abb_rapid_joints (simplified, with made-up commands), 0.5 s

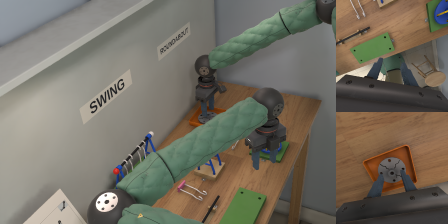R joints -54 136 28 89 120 -59 22, 845 -472 51, 0 0 -100, -1 100 0, 46. L joints 91 11 -80 124 96 -98 -97, 459 -159 172, 0 0 -100, -51 -86 0, 50. Torso joints 548. Base. Camera 115 689 980, 52 -64 -56, -81 -58 -10
T_ROB_R: MoveAbsJ [-53.9,136.4,27.9,88.5,120.5,-58.7,21.5], v10, fine, tool0;
T_ROB_R: g_MoveTo 46.5;
T_ROB_L: MoveAbsJ [90.9,11.4,-80.0,124.0,95.9,-98.0,-97.4], v10, fine, tool0;
T_ROB_L: g_MoveTo 49.6;
Set_torso [548.2];
Set_base [0.0,0.0,0.0];

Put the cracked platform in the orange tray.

T_ROB_R: MoveAbsJ [-48.2,135.9,29.2,88.2,122.3,-65.4,20.5], v200, fine, tool0;
Set_base [0.1,0.0,0.0];
